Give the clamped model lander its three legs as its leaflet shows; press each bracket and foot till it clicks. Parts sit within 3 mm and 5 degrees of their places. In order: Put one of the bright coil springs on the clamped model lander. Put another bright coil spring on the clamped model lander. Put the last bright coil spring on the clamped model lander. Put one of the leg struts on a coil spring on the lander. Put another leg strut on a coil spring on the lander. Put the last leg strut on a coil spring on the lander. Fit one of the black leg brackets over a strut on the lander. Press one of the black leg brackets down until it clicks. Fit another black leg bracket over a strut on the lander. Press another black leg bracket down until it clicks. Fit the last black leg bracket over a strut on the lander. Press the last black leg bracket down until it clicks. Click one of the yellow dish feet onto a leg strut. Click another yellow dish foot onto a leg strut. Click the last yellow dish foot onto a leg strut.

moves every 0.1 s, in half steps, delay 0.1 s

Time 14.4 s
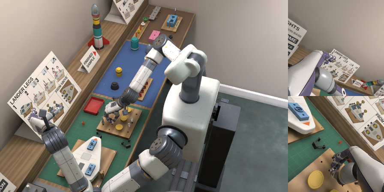C546 R462869558500600500400500506006t515536624i524557625m506557625r491540560l479540555e533778611 L409751472514526596596474493096t515512623i521394624m504394625r487393622l472396602e459806400

R500482500r500501497l500501498
hold
hold
Rr499501499l500501499
hold
R494484489500498500500
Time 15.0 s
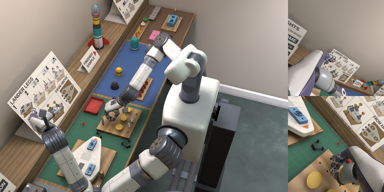C546 R462866558500600500400500506006t515536624i524557625m506557625r490541557l478541552e534776612 L409751472514526596596474493096t515512623i521394624m504394625r487393622l472396602e459806400

R482460471500496500500r500501499l500500499
R464444444500492500500
R449446423500486500500e430478470
R439458405500482500500e411480456
R434468400500480500500e407484446
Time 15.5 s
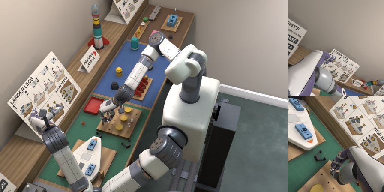C546 R455857547500600500400500499006t515536624i524557625m506557625r490542556l478542551e527773609 L409751472514526596596474493096t515512623i521394624m504394625r487393622l472396602e459806400

R433478398500478502500e412492441
R433484398500478502500e414494434
R433488396500476502500e417496428
R433490398500476500500e422494422
R431490396498476502500e427496417
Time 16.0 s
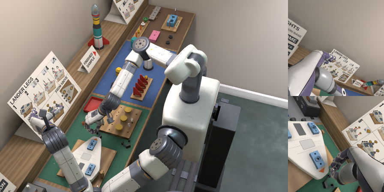C546 R439852523499600500402499481006t515536624i524557625m506557625r490542556l478542551e505771595 L409751472514526596596474493096t515512623i521394624m504394625r487393622l472396602e459806400

R433492398498476502500t502509497r500501500e435496418
R435492397498478502500e441494414
R433492398498478500500
R434494400498480500500
R434494402498482502500
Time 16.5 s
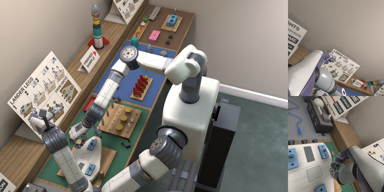C546 R423851498499600499407499463006t516536624i524557625m506557625r490543556l478542551e489769574 L409751472514526596596474493096t515512623i521394624m504394625r487393622l472396602e459806400

R448508419500488502500e470512414
R466528446500492502500e482530436
R484534475e495534466
R494524491
hold
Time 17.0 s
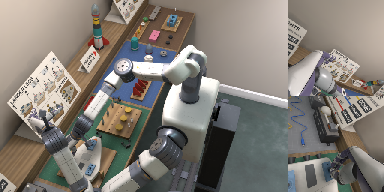C546 R414855484499600499410499456006t516536624i524557625m506557625r490543556l478542551e483774556 L409751471514526596596474493096t515512623i521394624m504394625r487393622l472396602e459806400

hold
hold
R502504498499498504500
R502508498499498506500
R502510500499500506500
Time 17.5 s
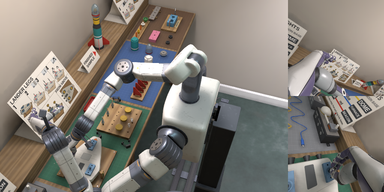C546 R414855483497600499411497455006t516536624i524557625m506557625r490543556l478542551e483775556 L409751472514526596596474493096t515512623i521394624m504394625r487393622l472396602e459806400

R500508500
R500506500
R500506500
R500506500
R500506500
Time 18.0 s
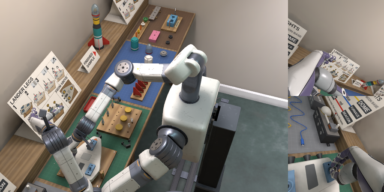C546 R414857483495600499411495455006t516536624i524557625m506557625r490543556l478542551e484777556 L409751472514526596596474493096t515512623i521394624m504394625r487393622l472396602e459806400

R500504500
R500504500
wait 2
Rt501505499i499497499m500497499
Rt500499500i500499500m500499500
Rt500498500i500502500m500502500
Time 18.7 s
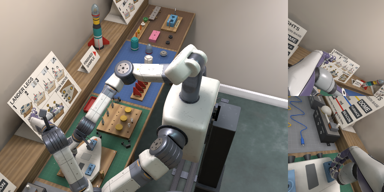C546 R414858483495600498411495455006t515536624i524557625m506557625r490543556l478542551e484778556 L409751472514526596596474493096t515512623i521394624m504394625r487393622l472396602e459806400

Rt500496500i500505500m500504500
Rt500493500i500509500m500510500r500499502l500499501
Rt500492500i500508500m500510500r500497503l501497503
Rt500496500i500505500m500506500r500499505l501498505
Rr500499503
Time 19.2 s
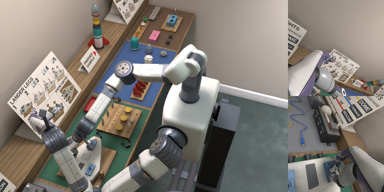C546 R414858483495600499411495455024t515527624i524566625m506567625r490541558l478539553e484778556 L409751472514526596596474493096t515512623i521394624m504394625r487393622l472396602e459806400

R502482502r500500502
R508452507500498500500r500500502l500501503
R526442527r500500502
R555466556500496498500r500500502l500500503e523462579
R578496578500494498500t500499500r500500502
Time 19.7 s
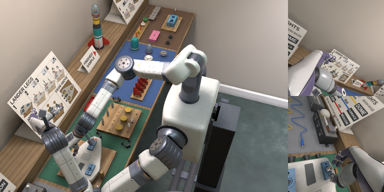C546 R417851486495600499411495455025t515527624i524567625m506567625r490541562l478540558e484774560 L409751471514526596596474493096t515512623i521394624m504394625r487393622l472396602e459806400

R588510588502492498500r500500502
R591512589502492498500r500500502
R590512587501490496500e561492593
R590510587501490496500r500499501e566484590
R588508588502490498500r500499501e572478587
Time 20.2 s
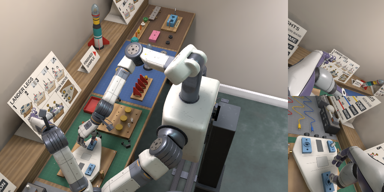C546 R437852506496600499414496449026t515526624i524567625m506567625r490541565l478539559e496771584 L409751472514526596596474493096t515512623i521394624m504394625r487393622l472396602e459806400

R590508587500490498500
R588508588499488496500
R588506588501488496500
R588506588502490498500
R588504586502490498500e592466558
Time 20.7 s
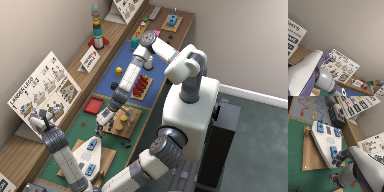C546 R458854527498600499419498441026t515526624i524567625m506567625r490540566l478539559e515767603 L409751472514526596596474493096t515512623i521394624m504394625r487393622l472396602e459806400

R588502586502490498500e599468553
R588502586501490496500e608478547
R588502588501492496500e624490543
R578516578502492498500e615504533
R560542559500494498500e584522519
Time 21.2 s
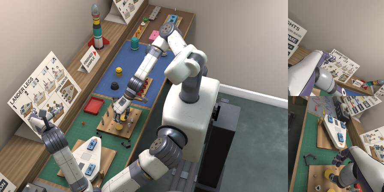C546 R479854548499600500423499436026t515526624i524567625m506567625r490540566l478539559e541762616 L409751472514526596596474493096t515512623i521394624m504394625r487393622l472396602e459806400

R538566537500494498500e542546503
R516576519
R503560505
R500534500
R500510498
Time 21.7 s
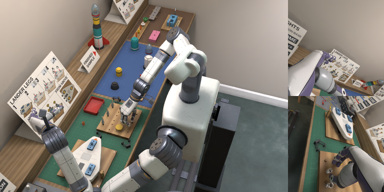C546 R486868554500600500426500433026t515526624i524567625m506567625r490540566l478539559e551770617 L409751472514526596596474493096t515512623i521394624m504394625r487393622l472396602e459806400

hold
hold
R498506500502500500500t500499500
R498512500t500503500i500498500m500498500r500500499
R498520500t500501500i500499500m500499500r499500500
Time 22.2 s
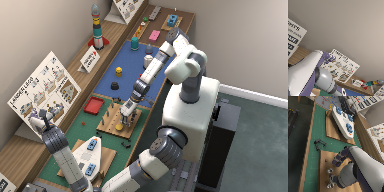C546 R486869554500600500425500433026t515526624i524567625m506567625r490540566l478539559e551771617 L409751472514526596596474493096t515512623i521394624m504394625r487393622l472396602e459806400

R500524500t500503500i500499500m500498500
R500524500t500499500m500500501r500500501
R502522500t500503500i500498500m500498500r500501500
R500512500t500499500i500500501m500501500
Ri500501500m500500499
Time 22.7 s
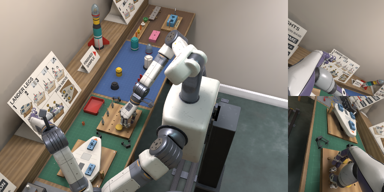C546 R486874554500600500425500433021t515529624i524565625m506565626r490540566l478539559e549775616 L409751472514526596596474493096t515512623i521394624m504394625r487393622l472396602e459806400

Ri500501500m500501500
hold
hold
Rt500504500i500495500m500495500
hold
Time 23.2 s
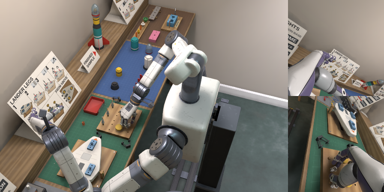C546 R486874554500600500425500433023t515528624i524566625m506566625r490541566l478539559e549775616 L409751472514526596596474493096t515512623i521394624m504394625r487393622l472396602e459806400

Ri500495500m500495500
Rt500503501i500494500m500495500
Rt500503501i500495500m500495500
Rt500504500i500494500m500495500
Rt499506500i500494500m500495500
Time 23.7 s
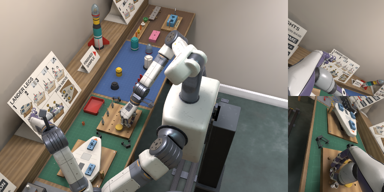C546 R486874554500600500425500433010t516533625i524557626m506557625r490541566l478539559e549775616 L409751472514526596596474493096t515512623i521394624m504394625r487393622l472396602e459806400

Rt500502499i500498499m500499499
Rt500506498i499498498m500498498
Rt501511496i498496497m500496497r500500497l501500498
Rt502514496i498495498m499495498
Rt502512496i499494498r500500497l501501497
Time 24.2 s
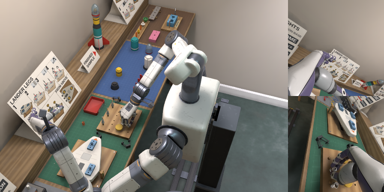C546 R486874554500600501425500433006t515535624i524556625m507556625r490541564l479539558e549775616 L409751472514526596596474493096t515512623i521394624m504394625r487393622l472396602e459806400

R500496500r500500497
R500488500m500494498l501500498
R500480500t501510497i498493498r500500497l500500498
R500474498
R500470498r500501497l500500498
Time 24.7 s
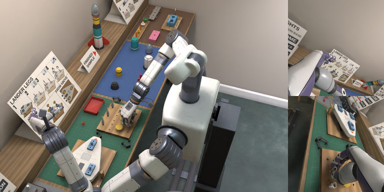C546 R486872554500600501426500433005t515536624i524556626m506555625r490540560l479540555e550774617 L409751472514526596596474493096t515512623i521394624m504394625r487393622l472396602e459806400

R500468500
R500474500r500501497l500501498
hold
R500496500
Rr500501499l500501499
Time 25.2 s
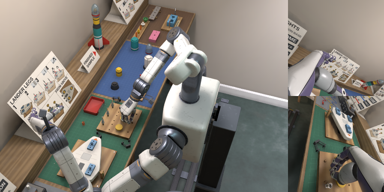C546 R486866554500600501425500433005t515535624i524556626m506555625r490541557l478541552e551771617 L409751472514526596596474493096t515512623i521394624m504394625r487393622l472396602e459806400

hold
R499498496
R490484482
R477470460
R461468433
R449478415e426524481
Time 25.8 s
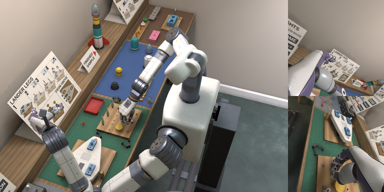C546 R483863550500600500425500433005t515535624i524556626m506555625r490542556l478542551e550771617 L409751472514526596596474493096t515512623i521394624m504394625r487393622l472396602e459806400

R444484401e410532470
R440486400e406534463
R442486400e409536456
R442484402498502502500e410530450
R444484401
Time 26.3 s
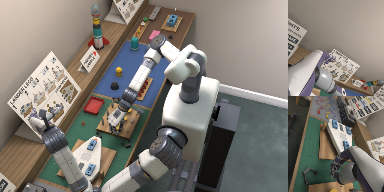C546 R470859527500600501425501433005t515535624i524556626m506555625r490542556l478542551e530778610 L409751472514526596596474493096t515512623i521394624m504394625r487393622l472396602e459806400

R444484401498500502500
R444484401
R444484401
R444484401e423510424
R445484403e426504420
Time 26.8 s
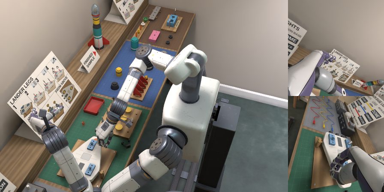C546 R457855504500600500425500433005t515535624i524556626m506555625r490542556l478542551e509783595 L409751472514526596596474493096t515512623i521394624m504394625r487393622l472396602e459806400

R443482404e431500417
R445482403498500502500e439502415
R447482407e447504415
R451488414e454502420
R464508436
